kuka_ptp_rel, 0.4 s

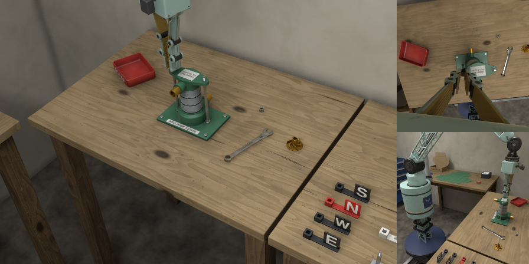R joints -4 39 91 0 49 -161, 860 62 186, 0 0 -100, -25 -97 0, 12. Torso joints 145. Camera -50 -753 997, 58 48 -66, 58 -81 -8

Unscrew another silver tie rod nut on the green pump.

PTP_REL {A1 0.01, A2 0.01, A3 -0.01, A4 0.00, A5 0.01, A6 -3.53}
GRIP(22.0)
